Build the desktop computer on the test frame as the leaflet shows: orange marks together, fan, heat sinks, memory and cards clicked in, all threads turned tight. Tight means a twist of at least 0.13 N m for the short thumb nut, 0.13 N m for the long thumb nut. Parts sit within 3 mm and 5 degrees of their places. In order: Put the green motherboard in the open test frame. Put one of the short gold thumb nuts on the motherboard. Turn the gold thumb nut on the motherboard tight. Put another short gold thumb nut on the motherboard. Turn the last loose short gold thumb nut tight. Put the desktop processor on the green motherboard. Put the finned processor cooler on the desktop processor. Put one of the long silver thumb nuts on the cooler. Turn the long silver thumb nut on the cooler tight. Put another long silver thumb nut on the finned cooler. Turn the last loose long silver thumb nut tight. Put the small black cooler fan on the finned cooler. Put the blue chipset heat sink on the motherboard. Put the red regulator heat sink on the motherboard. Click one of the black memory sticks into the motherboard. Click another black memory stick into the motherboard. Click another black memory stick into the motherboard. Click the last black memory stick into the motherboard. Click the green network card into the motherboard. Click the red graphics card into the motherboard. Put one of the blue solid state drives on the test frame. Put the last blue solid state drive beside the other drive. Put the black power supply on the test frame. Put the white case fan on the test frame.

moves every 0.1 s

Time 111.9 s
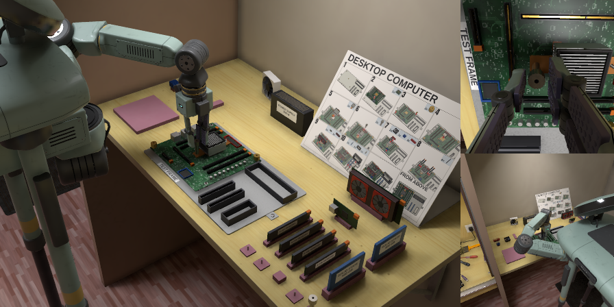C537 R479707550501600501576499565022e391645572

R500500500500487500500e499497499
hold
hold
hold
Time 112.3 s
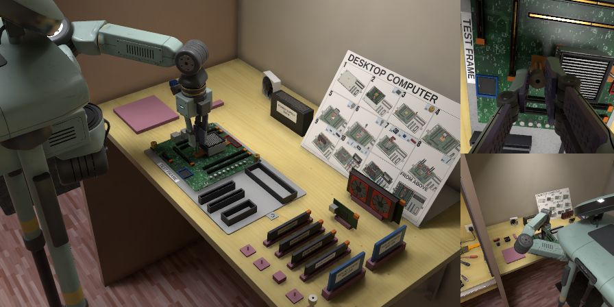C537 R479707549501600501573499569016e391645572

R501500501500504500500
R501500501500525500500
R501500501500548500500
R501500500500559499500
